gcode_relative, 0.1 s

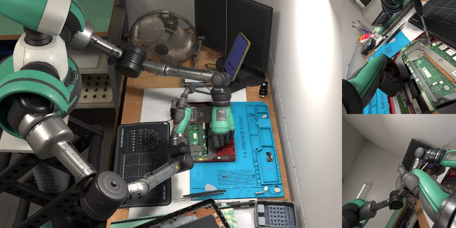R 391 2 224, -62 69 37, 78 60 18, 0, tips 54 100 77, 23 46 57, 5 44 54, -13 42 48, -29 40 45. L 555 -10 10, 0 1 -100, 6 100 1, 1, tips 18 -35 106, 18 -59 108, 7 -43 74, -10 -40 65, -21 -39 59. Base. Camera 439 -1183 1246, -2 73 -68, 100 -3 -6

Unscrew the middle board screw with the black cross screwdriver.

T1 G91 G1 X6.4 Y4.6 Z1.1 A0.2 B0.1 C-9.3 S0.0
T1 M100 (index) -0.1 0.9 -0.9
T1 M100 (middle) 0.0 0.8 -1.5
T1 M100 (ring) 0.1 1.0 -3.1
T1 M100 (little) 0.0 0.6 -1.2
T2 G91 G1 X0.0 Y0.0 Z0.0 A0.0 B0.0 C0.0 S3.2
